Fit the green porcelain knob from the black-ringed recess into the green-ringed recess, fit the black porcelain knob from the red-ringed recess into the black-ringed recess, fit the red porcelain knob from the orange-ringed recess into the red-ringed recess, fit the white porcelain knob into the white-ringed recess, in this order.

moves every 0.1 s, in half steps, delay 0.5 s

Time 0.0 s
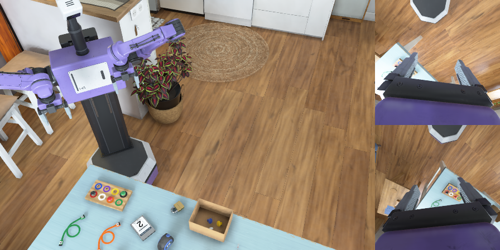C547 R338764507500600500593500536094e257716529 L413759550500600500593500536094e472716609

hold
B500500505
B500500516
B500500533
L504500502 B500500549
R506500501 B500500561
B500500569
L501500503 B500500572
B500500571
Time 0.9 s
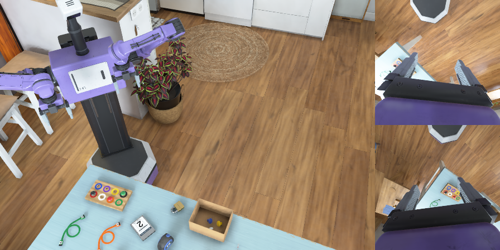C547 R340764507500600500592500539094e258716527 L414759552500600500592500539094e472716611

B500500565
B500500556
B500500543
B500500528
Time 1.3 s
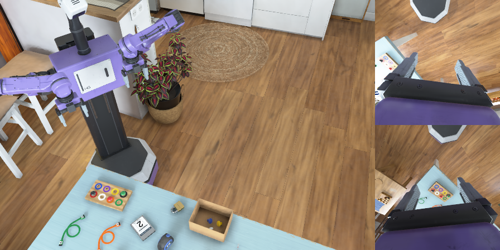C547 R360764507500600500584500555094e274716514 L424759565500600500584500555094e471716631

R496500498
R495500497 L497500496
hold
hold
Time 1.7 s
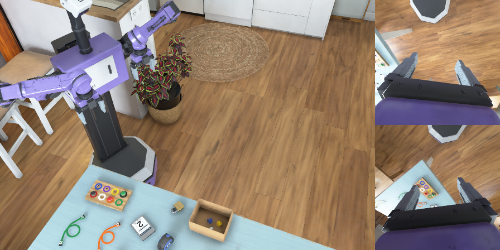C547 R379764511500600500573500569094e294716501 L432759580500600500573500569094e465716654

hold
hold
R512516477494510499495
R525534452490520497487
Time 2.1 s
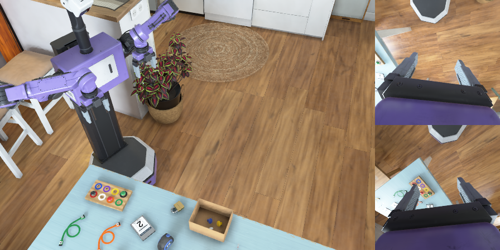C547 R382764512500600500570500571094e300716499 L433759582500600500570500571094e463716660

R536552427485530494500
R545562415480534494493e532514483
R546566409479538493500
R545568406477540492492
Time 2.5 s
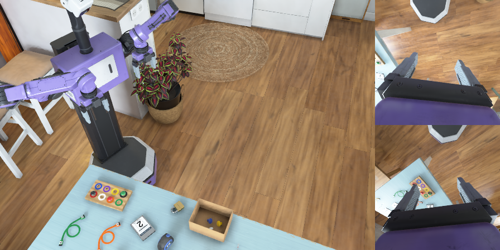C547 R382764512500600500570500571094e299716499 L433759582500600500570500571094e463716660

R544572403475542491500
R543576401475542491493e547516484
R540580399475542491500e550520483
R537582400477540492492e552524482
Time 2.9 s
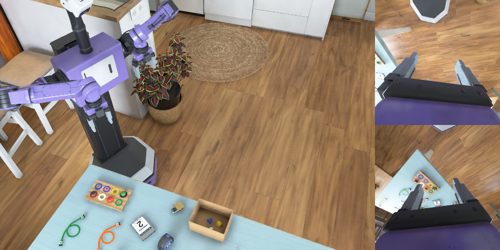C547 R387771502501600493580503560074e303717497 L432759582500600500570500571094e463716660

R532584404477540492500e555522486
R528584408475540491492e557522490
R522588410475540491500e559528491
R520592411475540491493e562536490
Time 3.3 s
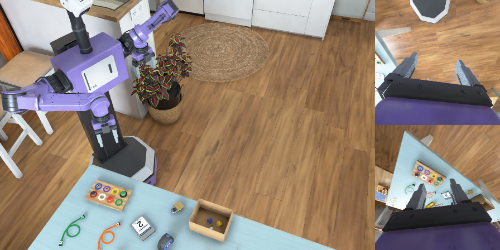C547 R395785484501597478593507536059e310719495 L432759582500600500570500571094e463716660

R515594415475542491500
R512596425478540491500
R508590441481530492500
R505582460487520495500e541544495
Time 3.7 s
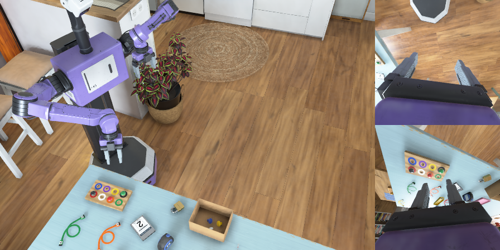C547 R401799468498594465599507512043e320723492 L433759582500600500570500571094e463716660

R503568477
R500554487496504498497
R501536494499500497497
R501520498
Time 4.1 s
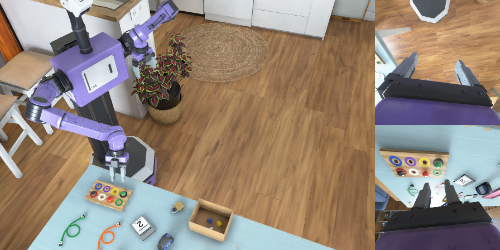C547 R403813455493589455599503490036e332729491 L433759582500600500570500571094e463716660

hold
R500502500500500500500
hold
hold
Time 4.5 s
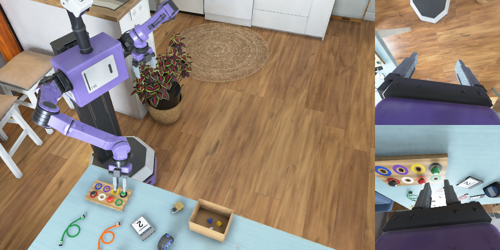C547 R404826449490587451598500481033e338735490 L433759582500600500570500571094e463716660

hold
R499510502
R499522502
R497532501
R498534499
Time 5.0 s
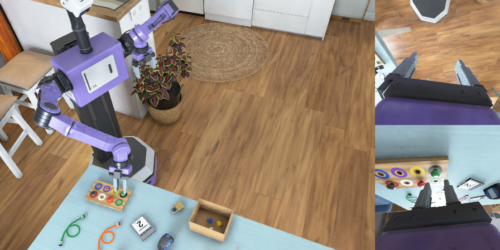C547 R404828449491587451598500481033e339737490 L433759582500600500570500571094e463716660

R498530499
R500524500498500499500
R500516500
R500510500
R500504500
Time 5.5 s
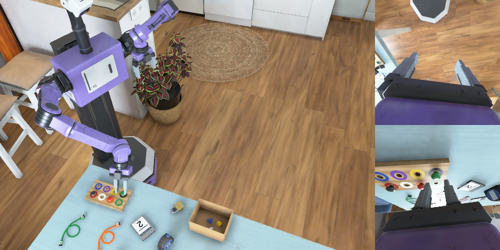C547 R404830449490587451598500481033e340738490 L433759582500600500570500571094e463716660

hold
hold
R500500500500500500481
hold
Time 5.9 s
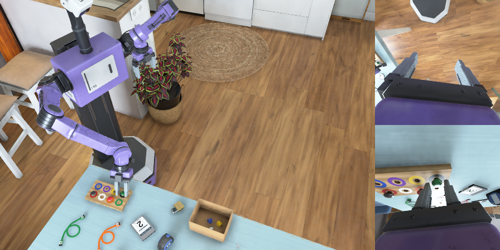C547 R404835449491586451598500481033e341740490 L433759582500600500570500571094e463716660

hold
hold
R500492500
R500478500e492494498
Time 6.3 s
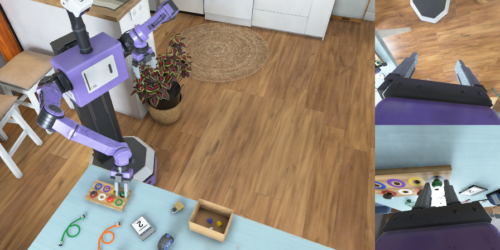C547 R404836449491586451598500481033e341740490 L433759582500600500570500571094e463716660

R493470483e484492496
R480470449e473500490
R473484431e472508490
R477502440
R486514466
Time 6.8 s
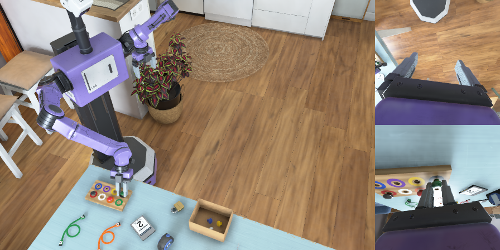C547 R404835449491586451598500481023e341740490 L433759582500600500570500571094e463716660

R494514486
hold
R500502500
hold
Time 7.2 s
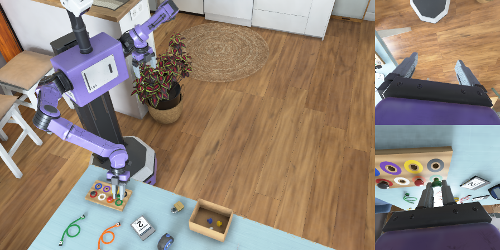C547 R401831442491587451598500481023e337740489 L433759582500600500570500571094e463716660

hold
hold
hold
hold
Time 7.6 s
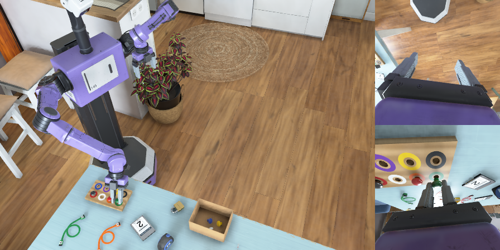C547 R400833439491586450598500481023e337742488 L433759582500600500570500571094e463716660

hold
R500502500
R500506500
R500510500
R500512500
R500512500
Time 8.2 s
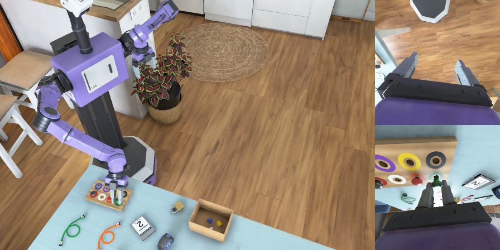C547 R400833439491586451598500481023e337742488 L433759582500600500570500571094e463716660

R500510500
R500508500
hold
hold
hold
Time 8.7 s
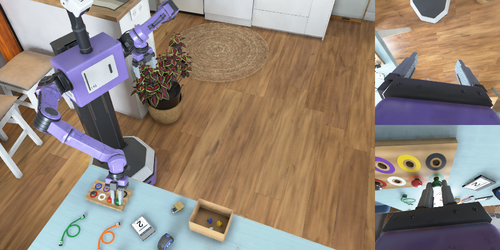C547 R400834438491586451598500481023e337742488 L433759582500600500570500571094e463716660

R500502500502500501511
hold
hold
hold
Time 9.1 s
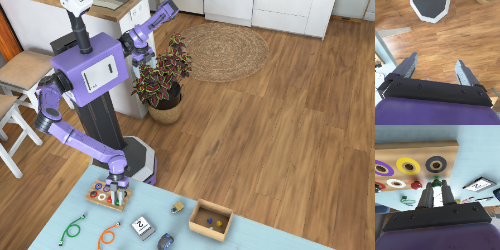C547 R400836439491586450598500481023e338743488 L433759582500600500570500571094e463716660

R500494500
R499472502
R494448503
R467436512e446460496
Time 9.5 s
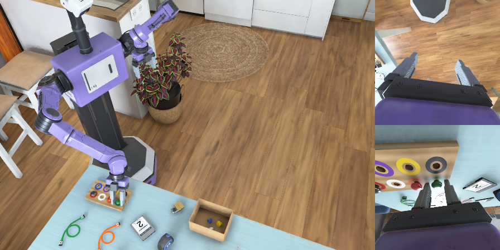C547 R400836438490587451598500481034e338743488 L433759582500600500570500571094e463716660

R436442523
R403462535
R383482542e381470498
R374496547e372486503
R378504547e372500507
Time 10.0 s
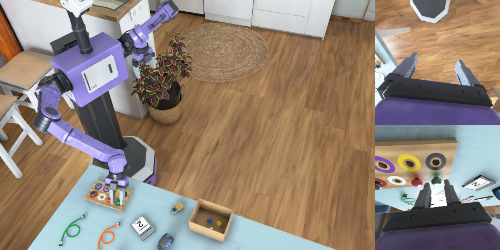C547 R400833439490587451598500481034e337741488 L433759582500600500570500571094e463716660

R405512538
R439520526
R468518513
R488514505
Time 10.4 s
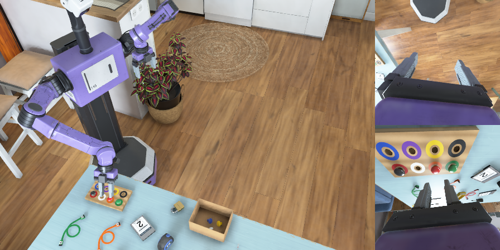C547 R386825443491586451598500481034e321734487 L433759582500600500570500571094e463716660

hold
hold
hold
hold
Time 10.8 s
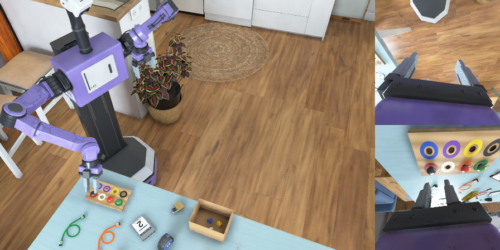C547 R369826450491587451598499481034e303735489 L432759582500600500570500571094e463716660

hold
R500512500
R498524499
R498532499
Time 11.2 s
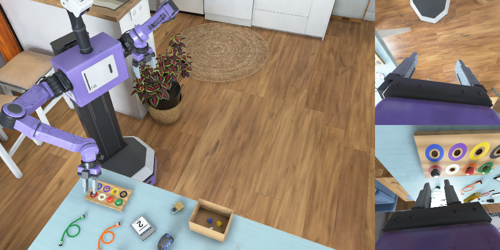C547 R368828451491587451598500481034e303735488 L433759582500600500570500571094e463716660

R500532500
R500530500
R500526500
R500518500
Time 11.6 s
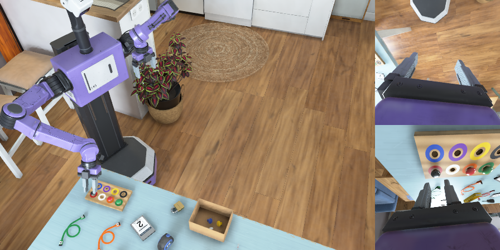C547 R367829451490587451598500481034e303735488 L433759582500600500570500571094e463716660

hold
hold
hold
R499500502500500500480
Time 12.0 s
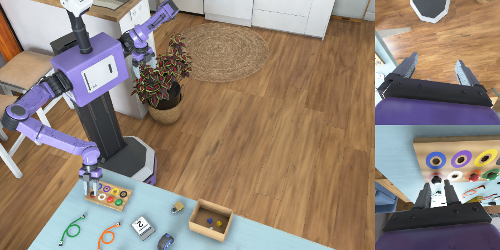C547 R367834451490587451598500481034e305737488 L433759582500600500570500571094e463716660

hold
hold
R500500500
R500498500
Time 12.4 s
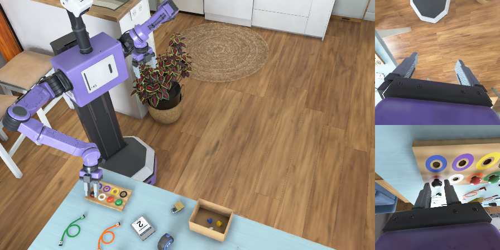C547 R367836450490587451598500481034e307737487 L433759582500600500570500571094e463716660

R500486500
R504472500e489496503
R528456499
R556450498
R590460496
R617480496
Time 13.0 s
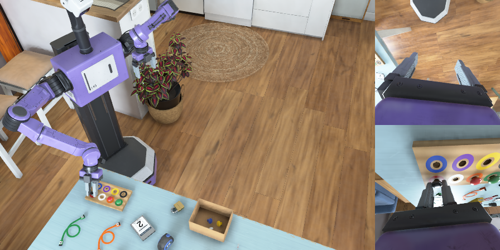C547 R367836451490587451598500481023e307737487 L433759582500600500570500571094e463716660

R633494496e623504502
R635502497
R616512498
R590522500
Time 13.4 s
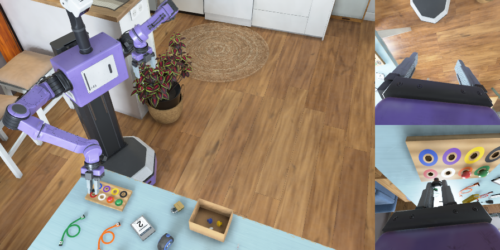C547 R372829450490587451598500481023e308735488 L432759582500600500570500571094e463716660

R556528500
R528530499
R507522499
R499514497
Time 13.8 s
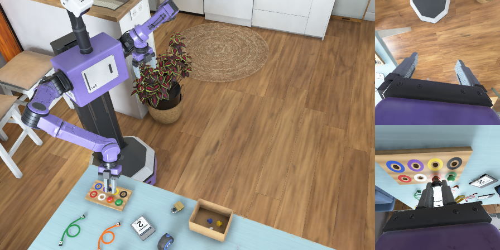C547 R394828449489587451598501480023e328734488 L433759582500600500570500571094e463716660

hold
hold
hold
hold
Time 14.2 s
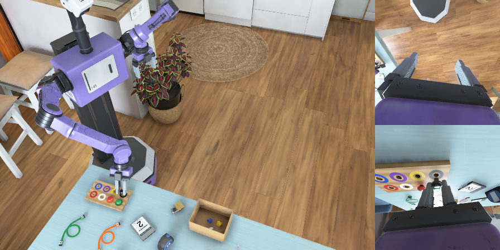C547 R404832449490587451598501481023e340739490 L433759582500600500570500571094e463716660

hold
R499502502
R499506502
R501508503
R500510500
R500510500
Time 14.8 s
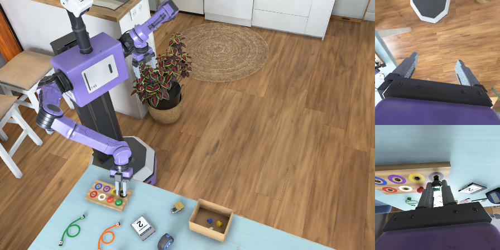C547 R404833449490587451598500481023e340739490 L433759582500600500570500571094e463716660

R500510500
R500508500
hold
R500502500
hold
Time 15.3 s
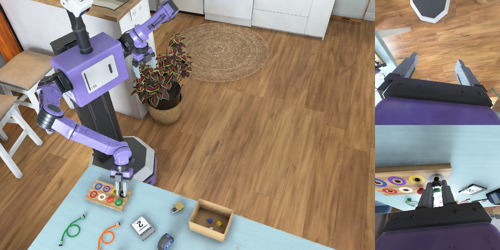C547 R404835449490587451598500481023e341740490 L433759582500600500570500571094e463716660

hold
R500502500500500500511
hold
hold
hold
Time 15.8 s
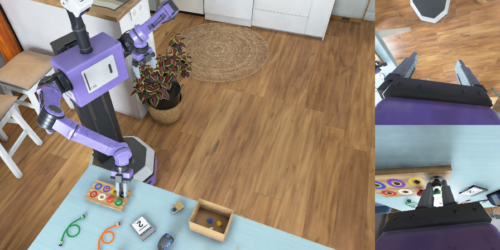C547 R404836449490587451598500481023e341741490 L433759582500600500570500571094e463716660

hold
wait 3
R500486500e490498497
R500466500e483488498
R489446494
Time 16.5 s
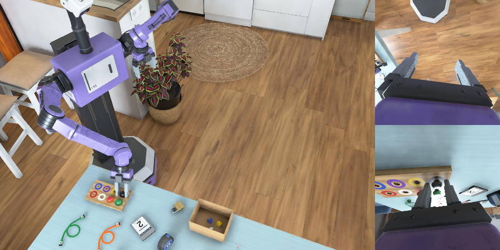C547 R404836449490587451598500481034e341741490 L433759582500600500570500571094e463716660

R471436487
R445446476
R423470466e421482488
R423496466
R443514475
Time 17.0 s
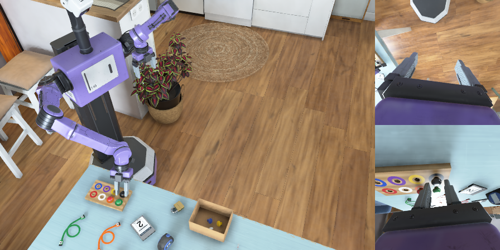C547 R404833449490587451598500481034e340740489 L433759582500600500570500571094e463716660

R471516487500500500500
R489512494
R496508498
hold
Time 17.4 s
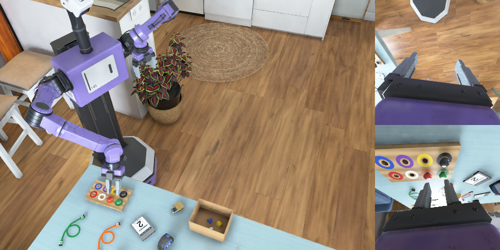C547 R394825445491587451598500481034e331735488 L433759582500600500570500571094e463716660

hold
R500500500
hold
hold
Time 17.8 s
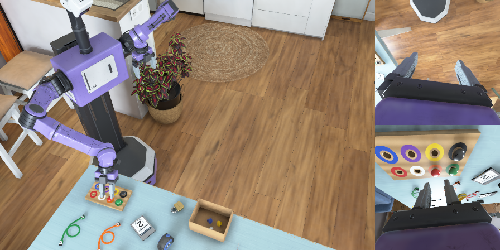C547 R389828443491587451598500481034e325736487 L433759582500600500570500571094e463716660

hold
R500510500
R500522500
R500532500
R502534501
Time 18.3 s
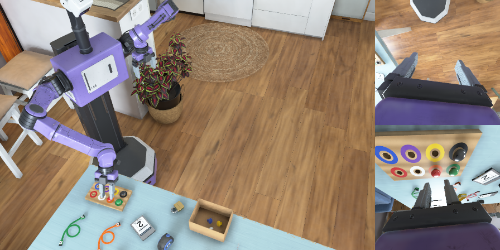C547 R389828442491587451598500481034e325736487 L432759582500600500570500571094e463716660

R502530501
R500524500
R499516502
hold
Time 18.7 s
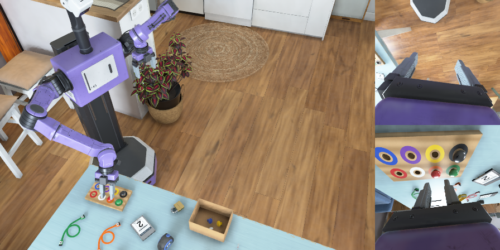C547 R389829443491587451598500481034e325737487 L433759582500600500570500571094e463716660

R500504500
hold
R500500500500500500480
hold
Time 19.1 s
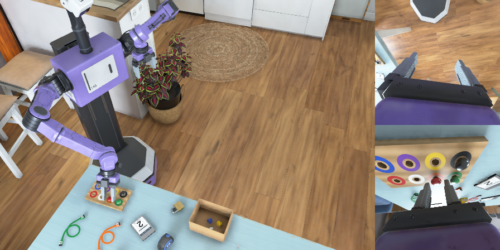C547 R389835442490587451598500481034e328739487 L433759582500600500570500571094e463716660

hold
hold
R500498500
R500486500e492502498
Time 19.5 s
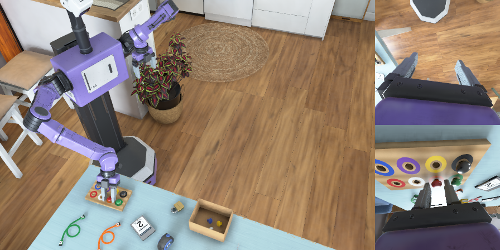C547 R389836443491587451598500481034e328739487 L433759582500600500570500571094e463716660

R495474502
R464468513
R428472525
R395484537e392482504
R387494542e385494507
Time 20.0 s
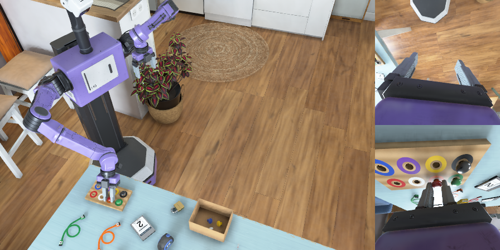C547 R389836443491587451598500481023e328739487 L433759582500600500570500571094e463716660

R411508537e410506507
R445518523
R476520512
R492514503
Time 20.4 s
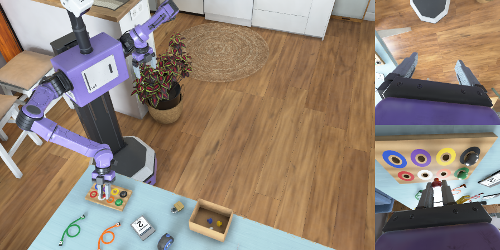C547 R382831445491586451598500481023e321737487 L433759582500600500570500571094e463716660

hold
hold
hold
hold
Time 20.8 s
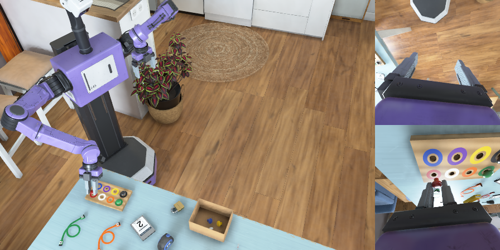C547 R368832450491587451598499481023e305737488 L432759582500600500570500571094e463716660

hold
R500502500
R499504502
R499508502
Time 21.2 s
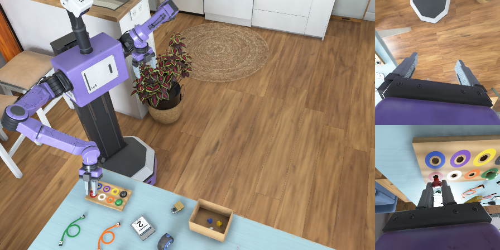C547 R368833451491587451598500481023e305737488 L433759582500600500570500571094e463716660

R499512502
R500512500
R500510500
R500508500
